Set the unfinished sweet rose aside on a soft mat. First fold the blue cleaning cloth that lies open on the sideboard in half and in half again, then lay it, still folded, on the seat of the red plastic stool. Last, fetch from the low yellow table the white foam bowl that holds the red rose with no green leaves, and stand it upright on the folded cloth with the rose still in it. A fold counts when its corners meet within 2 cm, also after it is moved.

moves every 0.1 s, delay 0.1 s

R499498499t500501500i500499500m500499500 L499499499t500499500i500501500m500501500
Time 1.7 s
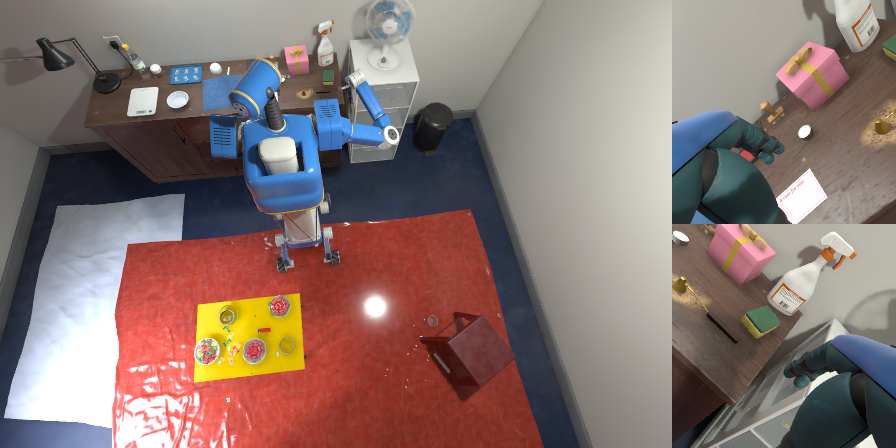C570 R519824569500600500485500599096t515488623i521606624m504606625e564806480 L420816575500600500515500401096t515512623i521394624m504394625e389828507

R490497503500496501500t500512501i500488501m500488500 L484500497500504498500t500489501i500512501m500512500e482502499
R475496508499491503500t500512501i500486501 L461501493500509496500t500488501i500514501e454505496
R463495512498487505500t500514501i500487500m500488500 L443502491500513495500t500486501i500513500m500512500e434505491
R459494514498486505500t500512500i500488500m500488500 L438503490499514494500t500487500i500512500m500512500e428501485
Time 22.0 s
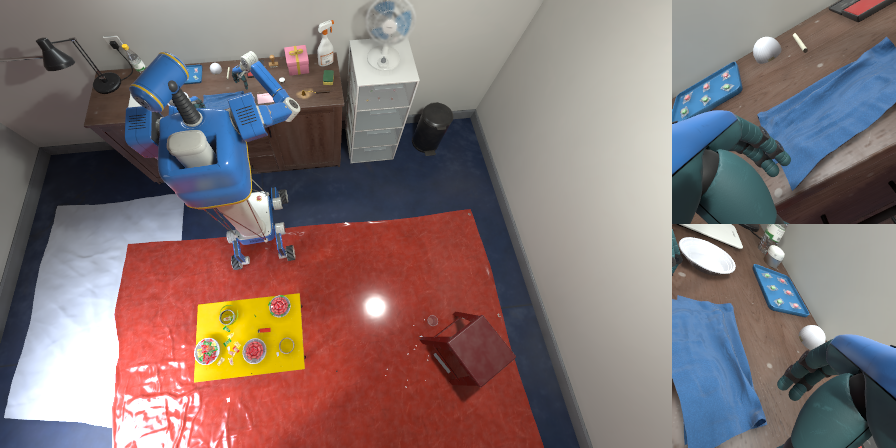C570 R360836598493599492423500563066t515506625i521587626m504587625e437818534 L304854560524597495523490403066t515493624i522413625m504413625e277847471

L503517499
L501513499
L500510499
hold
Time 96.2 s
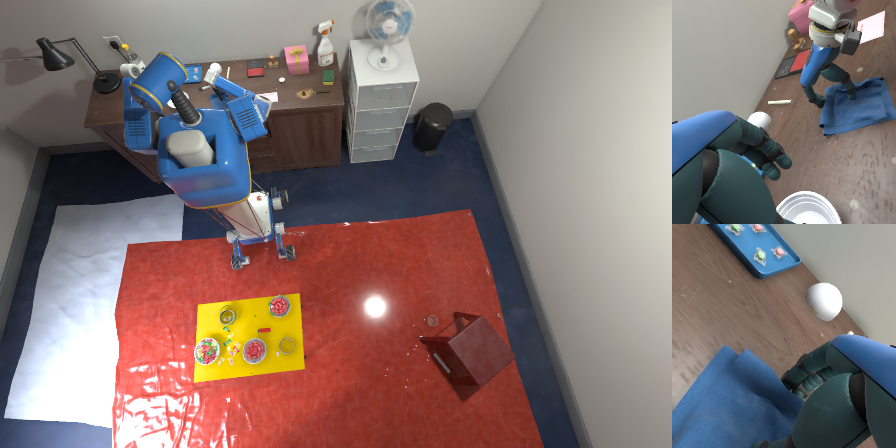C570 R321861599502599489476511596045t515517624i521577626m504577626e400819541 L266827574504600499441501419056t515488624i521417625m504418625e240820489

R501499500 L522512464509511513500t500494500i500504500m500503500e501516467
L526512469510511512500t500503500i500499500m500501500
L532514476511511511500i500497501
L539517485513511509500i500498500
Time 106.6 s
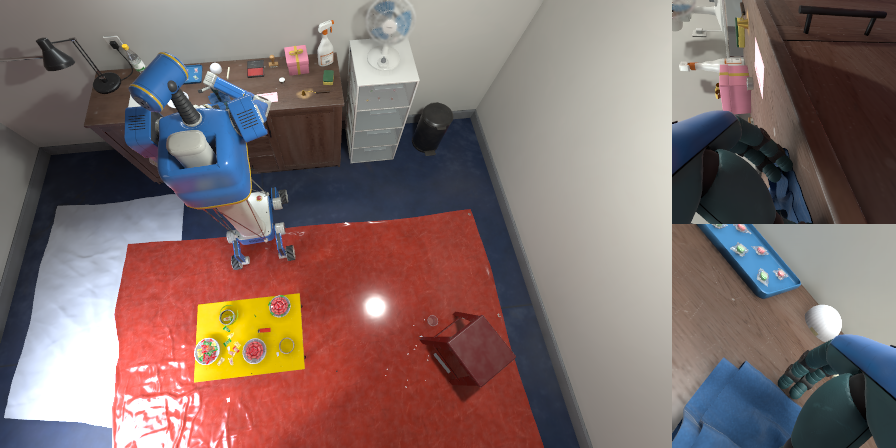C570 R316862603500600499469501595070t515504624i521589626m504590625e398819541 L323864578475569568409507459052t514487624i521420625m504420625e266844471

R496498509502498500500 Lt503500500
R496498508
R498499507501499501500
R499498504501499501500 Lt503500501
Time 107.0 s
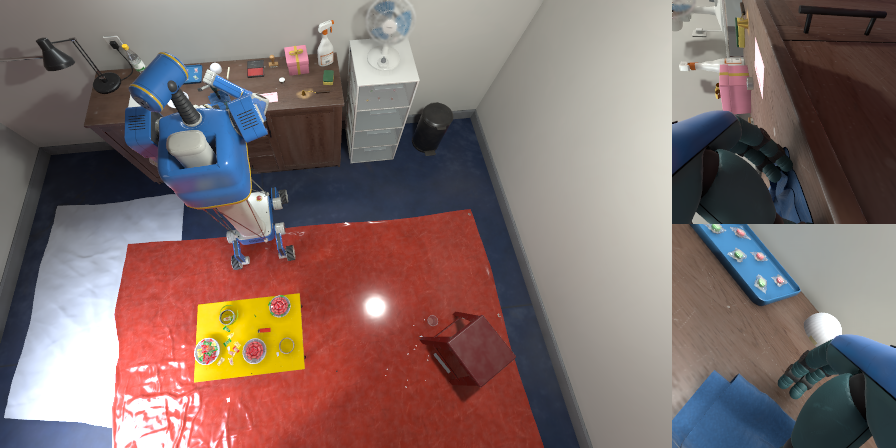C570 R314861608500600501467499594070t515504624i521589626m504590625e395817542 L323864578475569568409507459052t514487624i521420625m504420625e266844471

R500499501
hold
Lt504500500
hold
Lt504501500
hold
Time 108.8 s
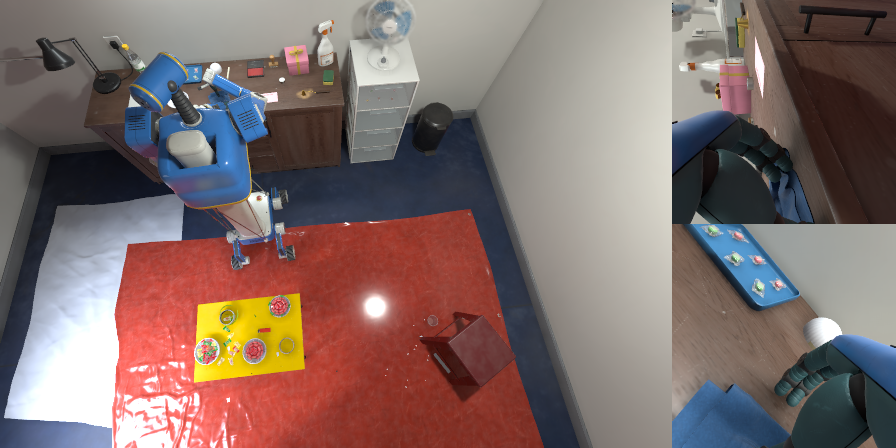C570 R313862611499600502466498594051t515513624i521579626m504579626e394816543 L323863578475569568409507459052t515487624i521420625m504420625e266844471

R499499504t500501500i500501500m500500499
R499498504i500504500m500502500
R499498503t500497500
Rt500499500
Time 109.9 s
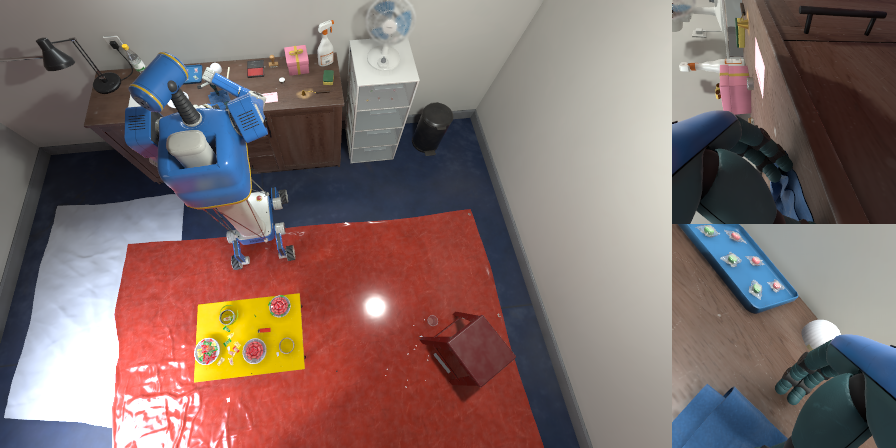C570 R312861612499600502466498594056t515511624i521582626m504583625e392815543 L323863577475569568409507459052t516486625i521420625m504420625e266844470

R501486499 L493478480t498500499
R501487499 L487475479499499499500t497500499
R501490498 L483475481497497498500t497500500
R501494498499500500500 L479476485493494495500t498500500
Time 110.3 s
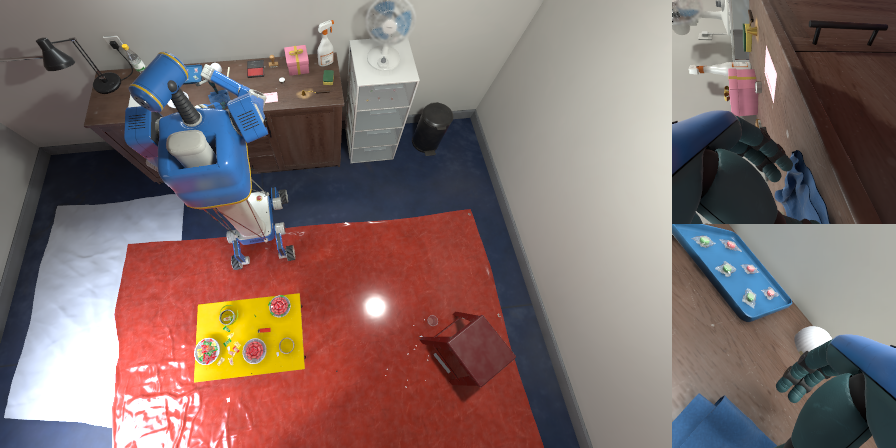C570 R312856612499600502466498594060t515510624i521584626m504584625e393814544 L320855570476570567409508459052t517487624i521420625m504420625e262843466

R501496498 L476478490489491493500
R502498497499500500500 L473479493487490492500
R502499497499500499500 L472479494487490492500
R502500497 L471478494486490492500
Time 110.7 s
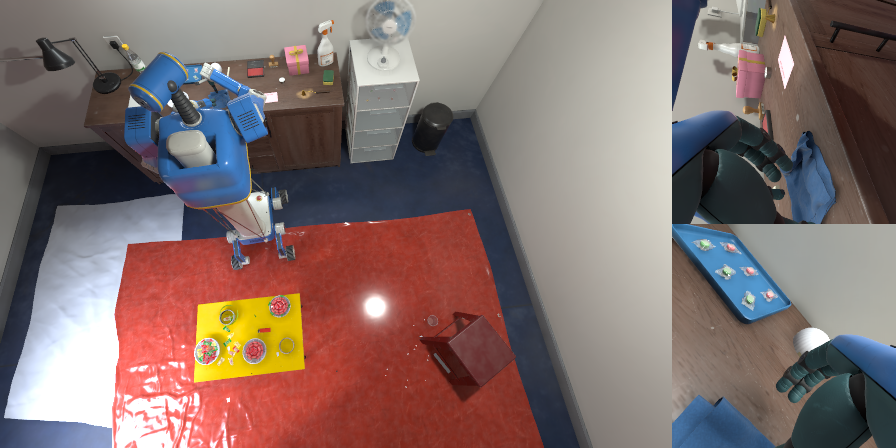C570 R312855611499600501466499594060t515510624i521584626m504584625e393813545 L310847565476580554415510448052t515487624i521420625m504420625e257841466

R501499496499500500500 L471479495486489492500e494495513
R502499496499500500500e502498502 L471479495486489492500
R502499497499500500500 L472480494487490491500
R502499497499500500500 L472480494487490492500
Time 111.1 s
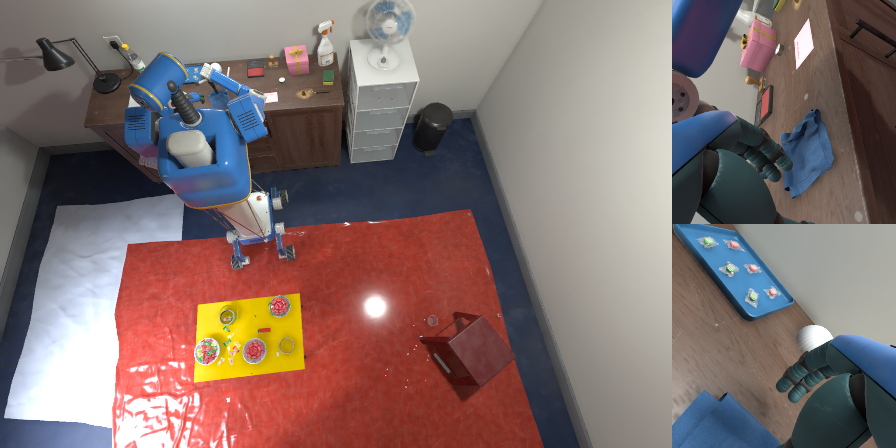C570 R313855610500600499466501594060t515510624i521584626m504584625e393813545 L297839562480592534425508434052t515487624i521420625m504420625e254838470

R501499496498500500500 L471480495487489492500
R501499497 L472480495486489492500
R501499497499500499500 L474481496487490492500
L477481497489489490500
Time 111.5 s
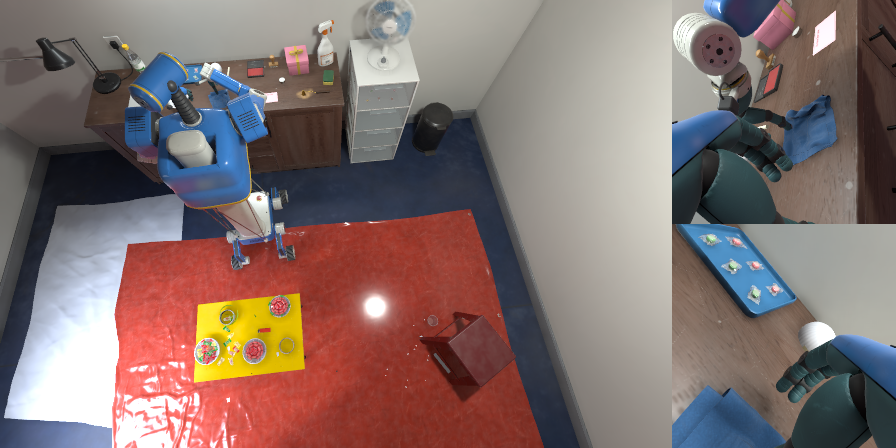C570 R313855609500600497466503594060t515510624i521584626m504584625e394813545 L286832559489598513436503423052t515487624i521420625m504420625e250834476

L481482498492488489500e492492507
L484482498493487489500e487489503
L485483499494487489500e483486500
L485483499494487488500e483486499
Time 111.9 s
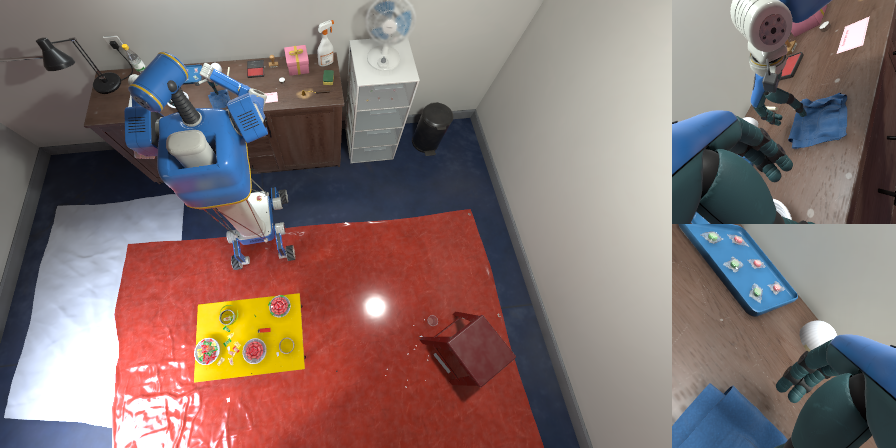C570 R313856609501600497466504594060t515510624i521584626m504584625e393813545 L277825557503600499451501413052t515487624i521420625m504420625e246830479

L486484499494487489500e488490500
L491488499496491493500
L498494500498497497500
hold
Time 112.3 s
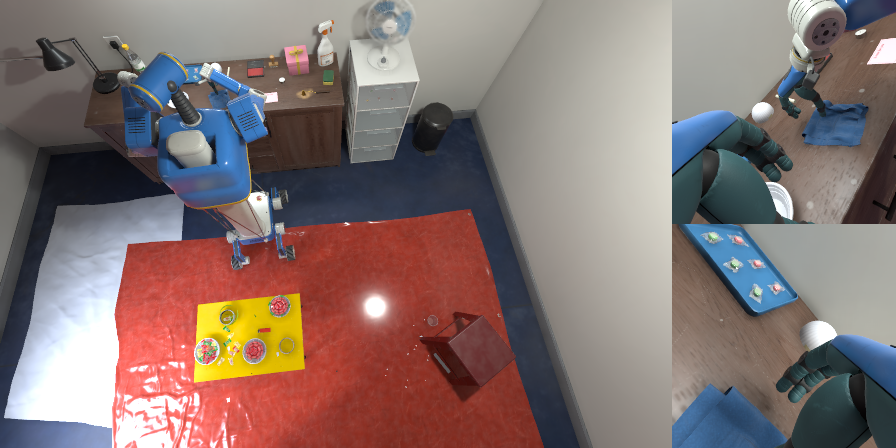C570 R313856609502600497466504594060t515510624i521584626m504584625e394813545 L272819557519598493466500406052t515487624i521420625m504420625e241826478

L502499499
hold
R495499498501500501500t500504500i500499500m500499500
R481502496503500501500t501516499i499491500m500495500
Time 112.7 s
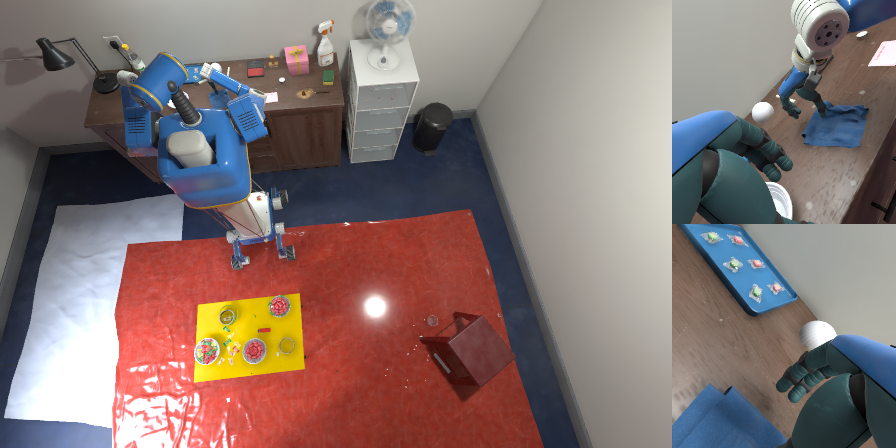C570 R313856609501600497466504594060t515510624i521584626m504584625e394813545 L272819557519598493466500406052t515487624i521420625m504420625e241826479

R471504495505499502500t500505500i500498500m500498500
R469504495506499502500t501517498i500489499m500493499
R476506496505500502500t500494501i500501500m500499500
R486507498t500493500
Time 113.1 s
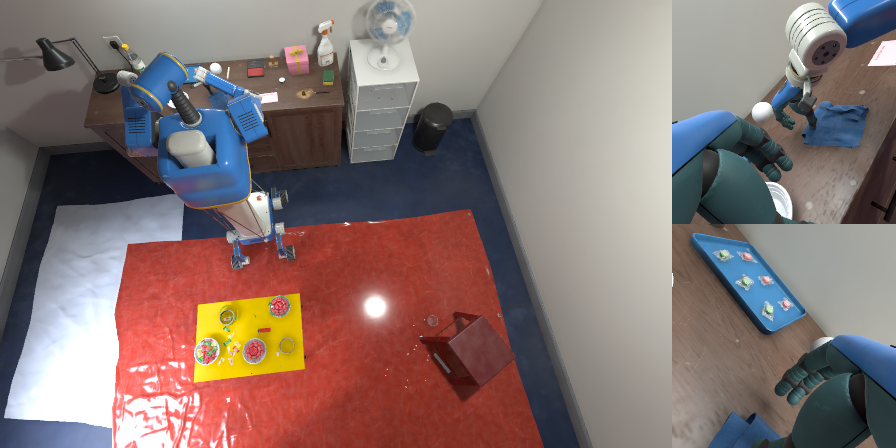C570 R303857608499600502466497594044t516521624i521578626m504580625e386813543 L272819557519598493466500406052t515487624i521420625m504420625e241826479

R495508500i500505500
R500509501
R501508501
hold
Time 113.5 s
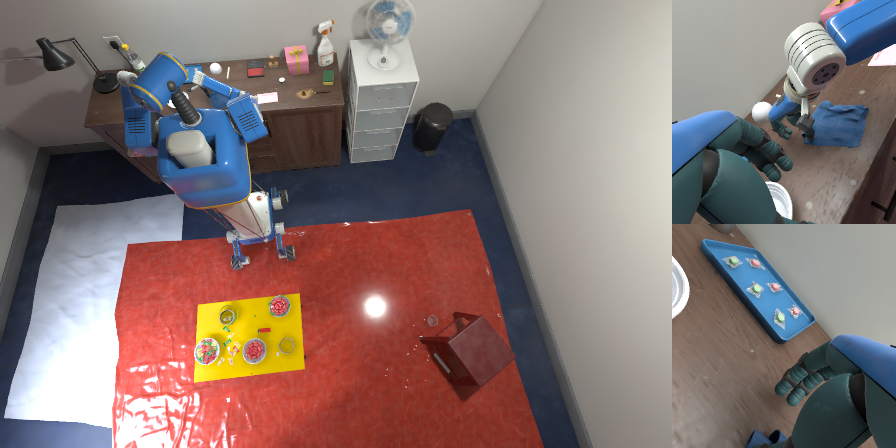C570 R299861608498600505466495594051t515514624i521580625m504580625e382814542 L272819557519598493466500406052t515487624i521420625m504420625e241826479

hold
hold
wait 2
R502498499
hold
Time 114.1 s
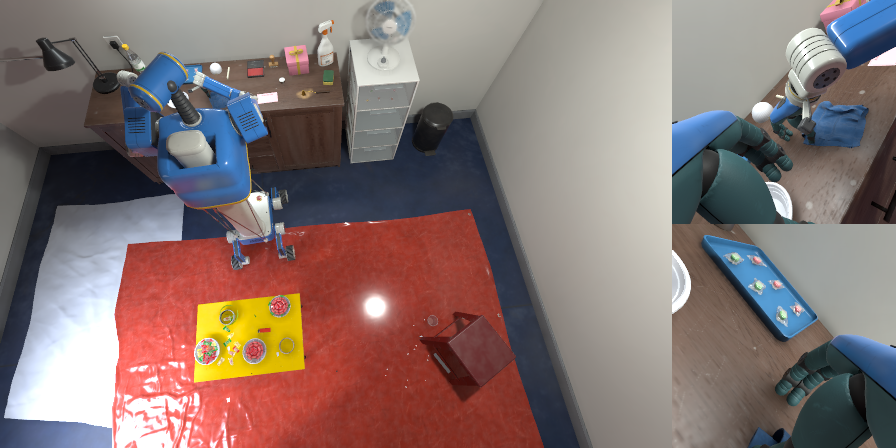C570 R299863608498600505466495594051t515514624i521580625m504580625e382814542 L272819557519598493466500406052t515487624i521420625m504420625e241826479

hold
hold
R501498501
R500499503
R498499504
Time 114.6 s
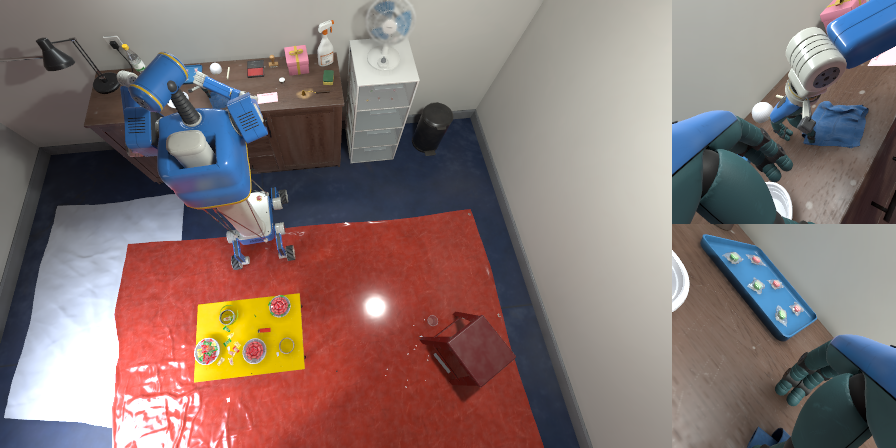C570 R299862608498600505466495594052t515514624i521580625m504580625e382814542 L272819557519598493466500406052t515487624i521420625m504420625e241826479

R498498504
R499495504
R499493504
R500488502
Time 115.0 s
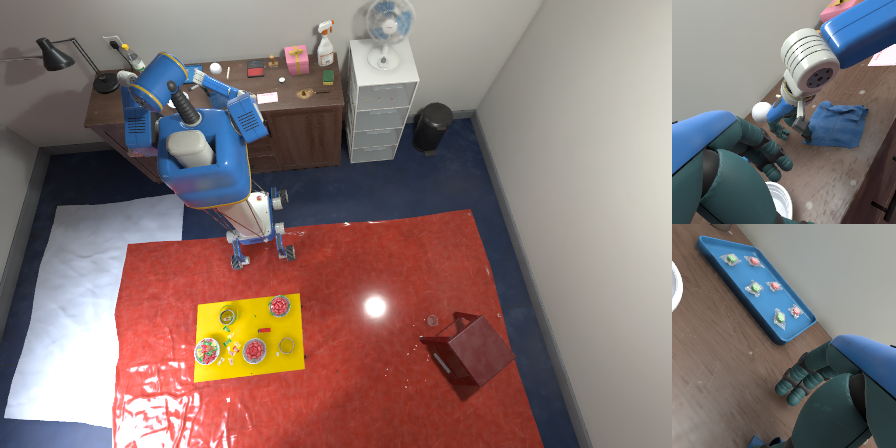C570 R298862610498600505466495594052t515514624i521580625m504580625e380812542 L272819557519598493466500406052t515487624i521420625m504420625e241826479

R503483500
R513485498499500500500
R522491496498500499500
R529495496497500499500e525504504
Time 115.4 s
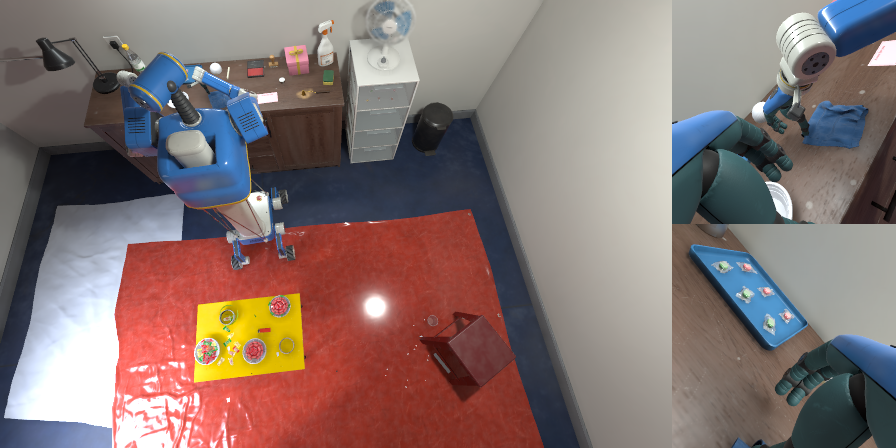C570 R300857611498600504466496594052t515514624i521580625m504580625e382811543 L272819557519598493466500406052t515487624i521420625m504420625e241826479

R530497496497500499500
R526502496496500498500
R518506496495500498500
R509504497
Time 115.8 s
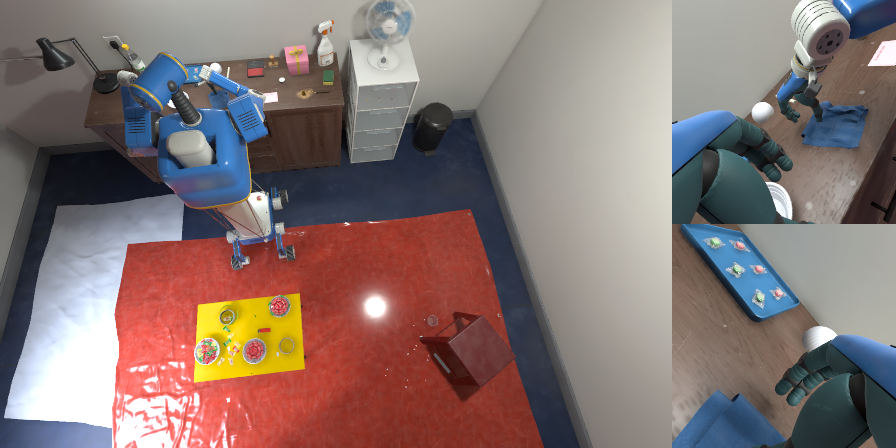C570 R311857609501600499466501594052t515514624i521580625m504580625e392814544 L272819557519598493466500406052t515487624i521420625m504420625e241826479

R504501499
hold
hold
hold
L508505499504504505500
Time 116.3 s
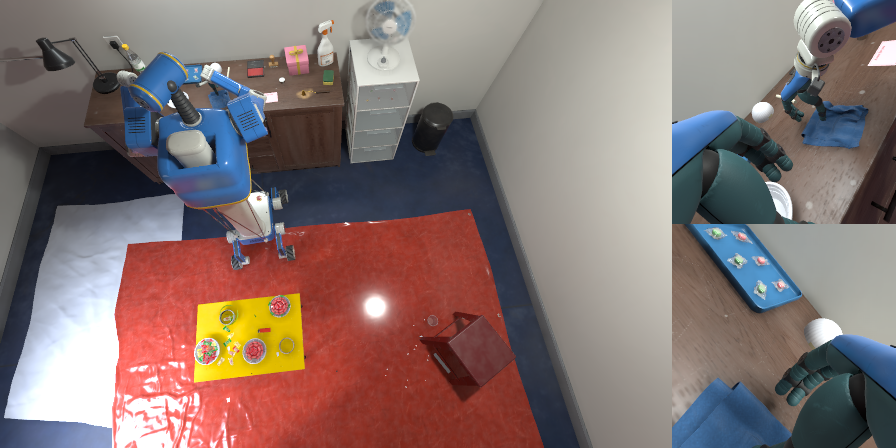C570 R313858609501600497466503594052t515514624i521580625m504580625e393814544 L272819557519598493466500406052t515487624i521420625m504420625e241826479

R500498500 L516512499508509510500
R500498501501500501500 L520516498509511512500
R501498501502500501500 L520516498509511512500
L520516498509511512500
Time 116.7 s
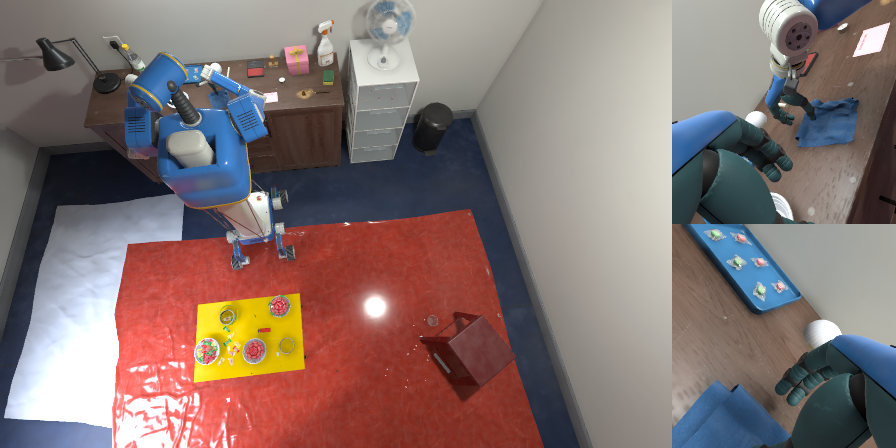C570 R312858609501600498466502594052t515514624i521580625m504580625e393814544 L277824557506600501455503411052t515487624i521420625m504420625e242828476

R501498500501500500500 L519516499510511512500
R500498501502500501500 L519516498510511512500
R500498501 L519516498509511512500
R501498501 L520517498509511512500
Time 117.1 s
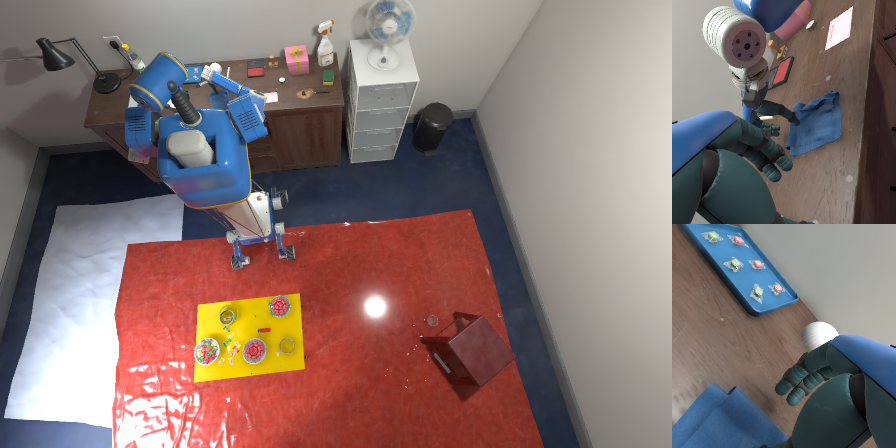C570 R312858610500600500466500594052t515514624i521580625m504580625e394814544 L284832558489598515440506420052t515487624i521420625m504420625e243830472

R501498501501500500500 L521517499509511512500
R500498501 L523517500510511511500
R500499501501500501500 L526517502512511510500
R500499501 L530517504513512508500
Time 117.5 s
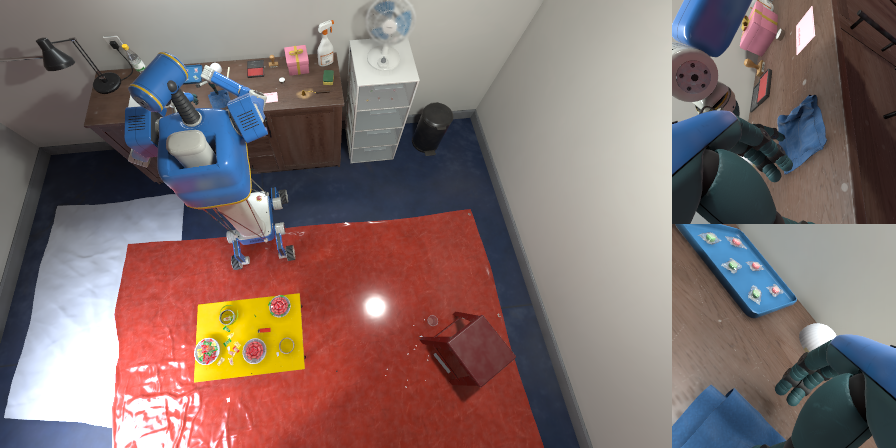C570 R312858611500600501466499594052t515514624i521580625m504580625e393814544 L293839558476592531427504431052t515487624i521420625m504420625e244831469

R501500501 L533517505513512507500e514512494
R500500502 L534517506513511507500e515512495
L534517507513511507500e514510496
R500499501 L533517507514511507500
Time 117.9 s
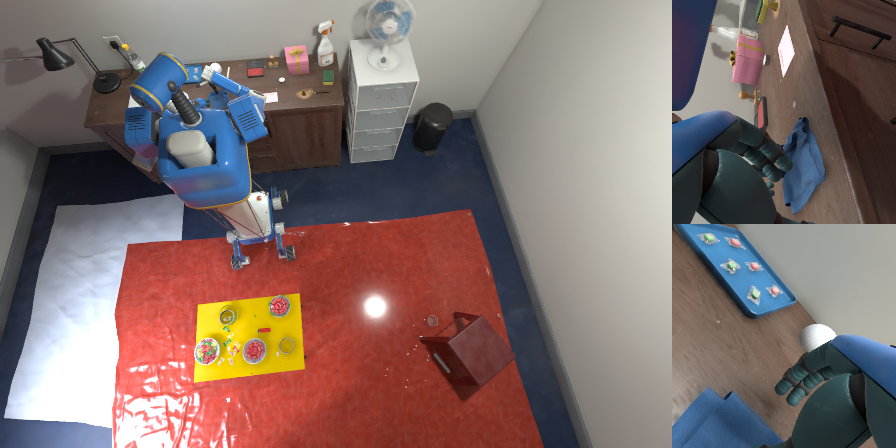C570 R312859612499600501466498594052t515514624i521580625m504580625e393814544 L307847563473580554415507447052t515487624i521420625m504420625e251837466

R500500501 L531518508513511506500
R500501501 L527517511509508505500
R500501501 L523516515506505503500
R501502500 L519515518
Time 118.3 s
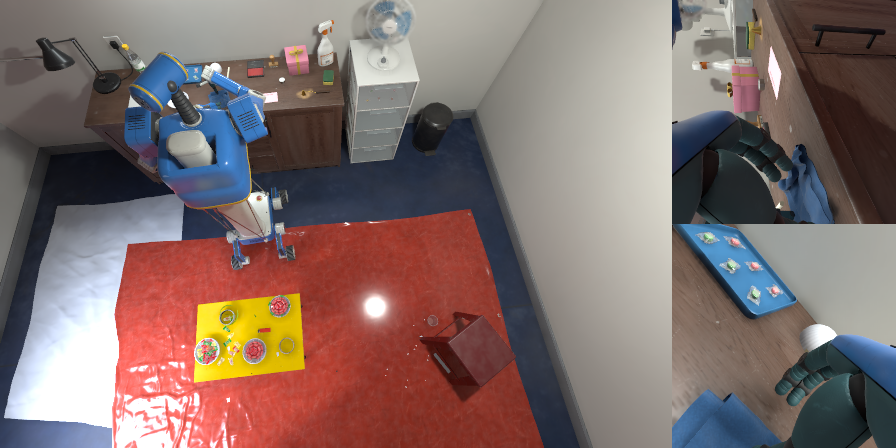C570 R311859612499600501466498594052t515514624i521580625m504580625e392814544 L318854567475570567410507458052t515487624i521420625m504420625e255839466

R501502499 L514515519
R501503499 L510513516
R501503499 L506512512
R501503499 L503509508
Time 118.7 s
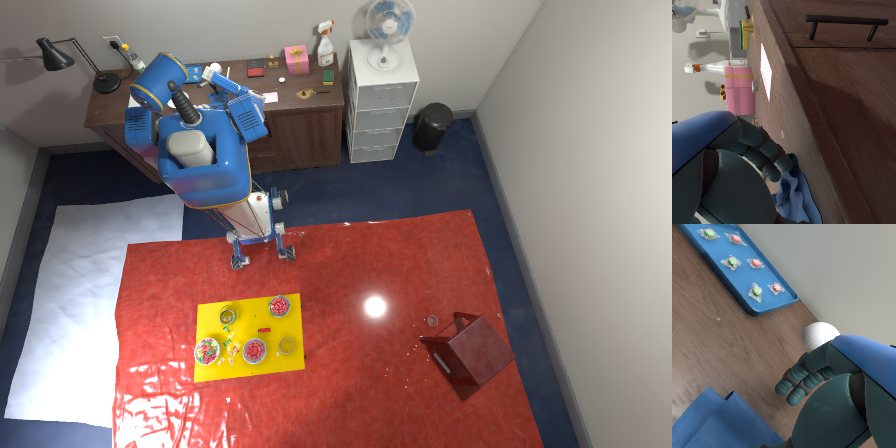C570 R312861613499600501466498594052t515514624i521580625m504580625e392814544 L323860575475569568409508459052t515487624i521420625m504420625e260841471

R500503499 L500508505
hold
L500501500
hold
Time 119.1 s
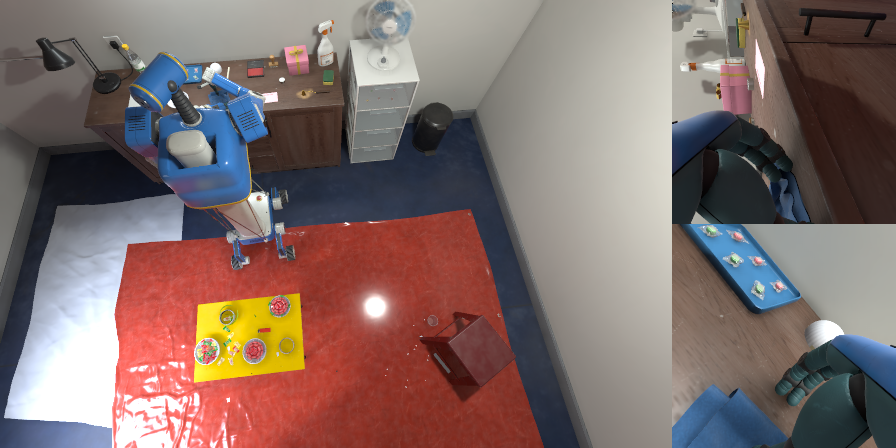C570 R311862612499600501466498594052t515514624i521580625m504580625e391815544 L323863577475569568409508459052t515487624i521420625m504420625e261841472

R501499499
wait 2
Lt501500500
hold
R501499499 L500499501
L500500502
L499500504
L499499505
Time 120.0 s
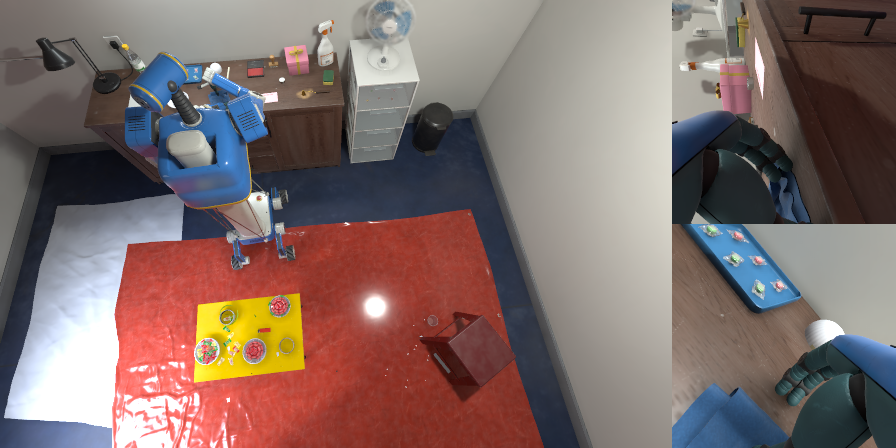C570 R312863612499600501466498594052t515514624i521580625m504580625e392815543 L323864577475569568409508459052t514487624i521420625m504420625e261841473

L498499506t502500500
L498499505
L498499504
L499500503
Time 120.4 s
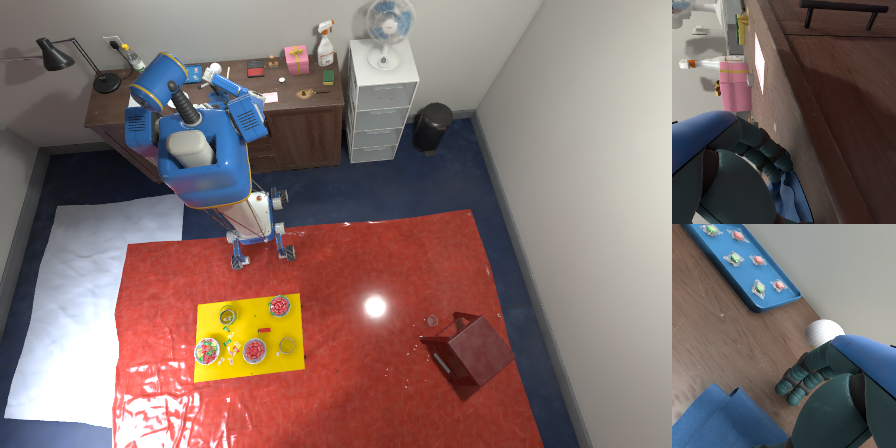C570 R312863612499600501466498594052t515514624i521580625m504580625e392815543 L322863580475569568409508459052t515487624i521420625m504420625e261841475

Lt502500501
hold
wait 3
R500500500
hold
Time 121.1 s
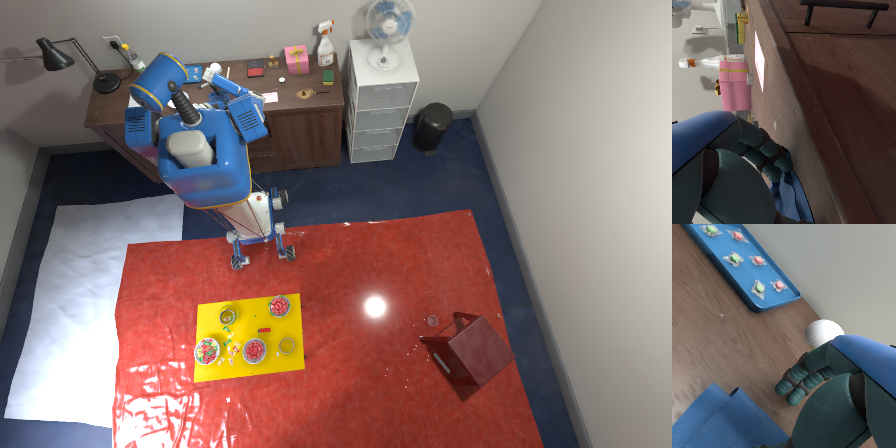C570 R312862612499600501466498594052t515514624i521580625m504580625e392815543 L321863580475569568409507459052t515486625i521420625m504420625e261840475

R500499500
Lt503501499
Rt500499501
hold
R501497500t500489500i500510500m500510500
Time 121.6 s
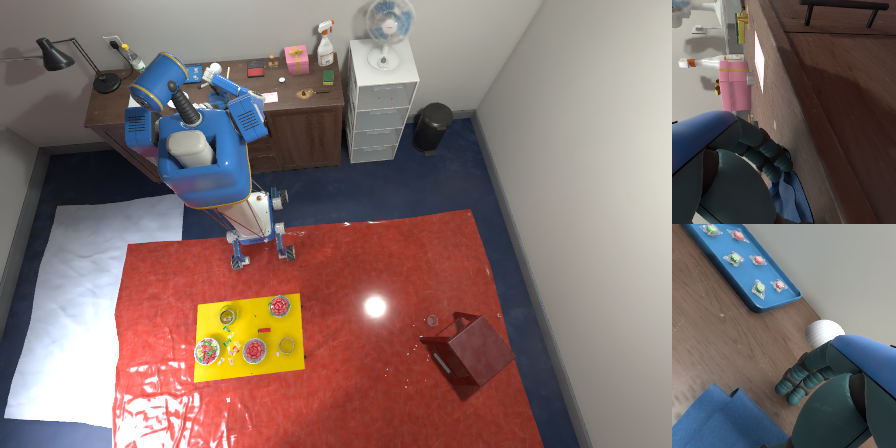C570 R311863613499600501466498594052t515513624i521580625m504580625e391815543 L321863580475569568409508459052t515487624i521420625m504420625e261840475

R501493500t500474498i500521500m500522500
R500489500t500473497i500517501m500521500
R500487499499500499500t500487499 Lt503500501
R501487497497500499500t500499500i500504499
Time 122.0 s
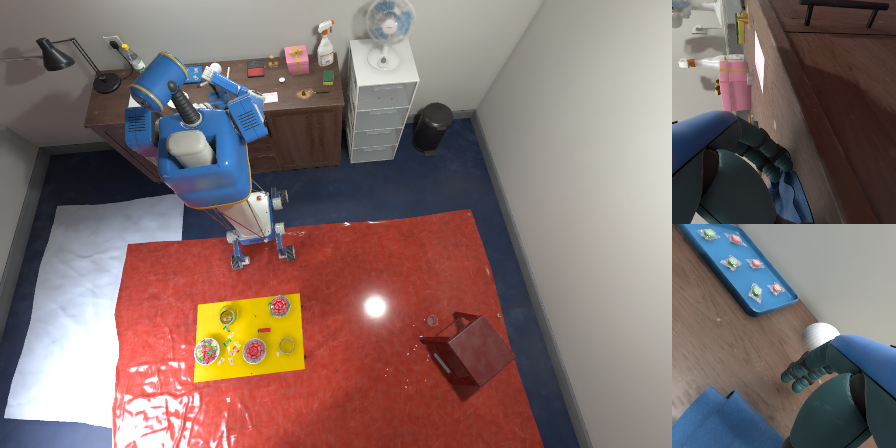C570 R311860613499600501466499594096t515488623i521600626m504601626e391814544 L321863580475569568409508459052t515487624i521420625m504420625e261840475

R503488493495500498500
R505492489494500498500t500502501
R506496485495500498500
R507499483496500499500
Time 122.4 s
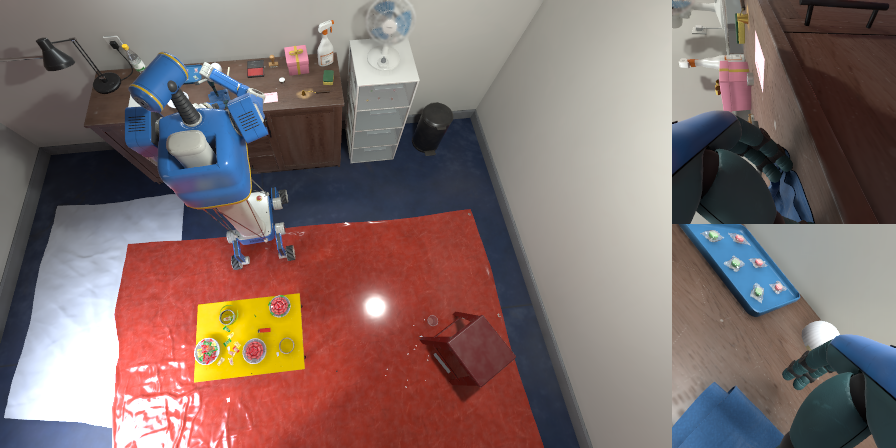C570 R313856609502600494466506594096t515490624i521603625m504603625e391812545 L321863580475569568409508459052t515487624i521420625m504420625e261840475

R507500482
R507502484
R506504485
R505506488
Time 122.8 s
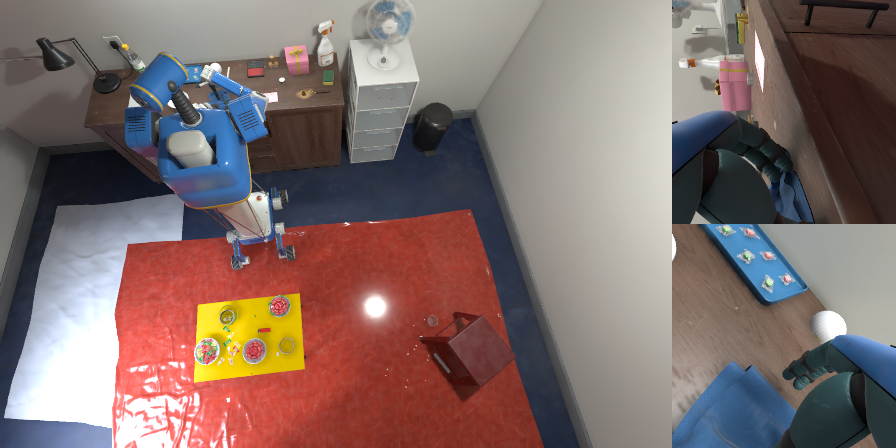C570 R315857602502600492466508594096t515490624i521603625m504603625e396816543 L321863580475569568409507459052t515487625i521420625m504420625e261840475

R503506493502500500500e507504498
R502506497504500501500
R500505500504500502500
R500504501503500501500
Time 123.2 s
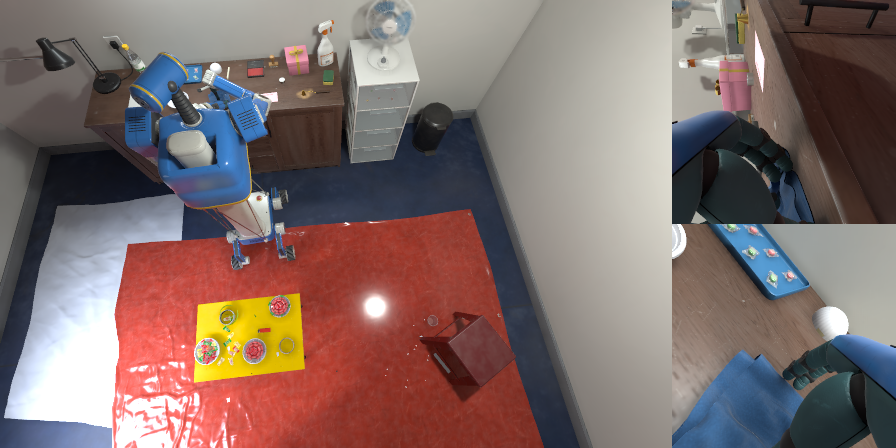C570 R316860600501600496466505594096t515490624i521603625m504603625e399818542 L321863580475569568409507459052t515487625i521420625m504420625e261841475

R499501502503500501500
R500501501
R500500501
hold
